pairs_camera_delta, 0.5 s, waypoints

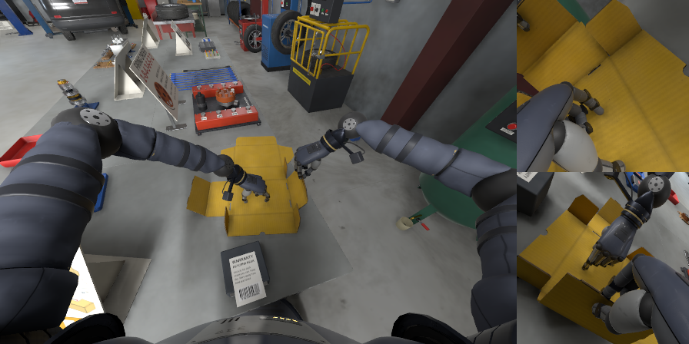R 159 14 613, 1 65 76, -100 4 -3, 0, tips 15 43 123, 17 53 126, 7 45 63, -10 42 56, -22 41 51. L -8 114 694, 1 65 76, -100 4 -3, 45, tips 15 -5 124, 15 -86 125, 6 -44 73, -10 -41 64, -22 -39 58. Base. Head 0 49. Camera 1414, 0 -66 -75

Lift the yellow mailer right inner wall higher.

R: position x=+56 y=+12 z=+23 rotation rx=-0.8 ry=-6.3 rz=+5.5 thumb thumb_x=+5 thumb_y=+28 thumb_z=-16 index index_x=+8 index_y=-35 index_z=-22 middle middle_x=+0 middle_y=-1 middle_z=+0 ring ring_x=+0 ring_y=+0 ring_z=+0 little little_x=+1 little_y=-1 little_z=+0 | L: position x=-4 y=+12 z=+12 rotation rx=-0.4 ry=+0.0 rz=+0.2 thumb thumb_x=+0 thumb_y=-2 thumb_z=+1 index index_x=+0 index_y=-1 index_z=+0 middle middle_x=+0 middle_y=+0 middle_z=-1 ring ring_x=+0 ring_y=+0 ring_z=-1 little little_x=+0 little_y=+0 little_z=+0 | base forward=+0 left=+0 turn_left=+0.0
